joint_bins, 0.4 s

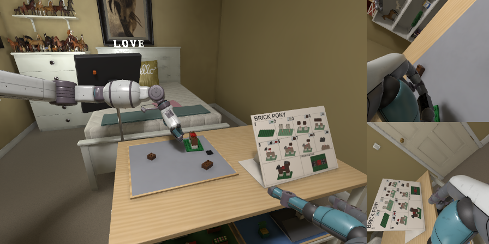R joints 16 44 27 104 80 -54 63, 670 -533 252, 52 82 -24, 76 -57 -31, 119, tips 21 -14 152, 30 130 154, 6 130 155. L joints 84 33 -69 76 95 -58 -79, 834 77 88, 36 -6 -93, 20 98 2, 14, tips 25 -34 133, 26 -80 135, 9 -56 78. Torso joints 493. Base. Camera 303 -574 541, 60 69 -40, 75 -66 0

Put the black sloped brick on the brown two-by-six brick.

128 128 128 128 128 128 127 255 128 128 128 128 128 128 128 128 128 123 132 131 129 97 175 217 0 128 128 128 128 128 128 128 128 128 129 128 128 128
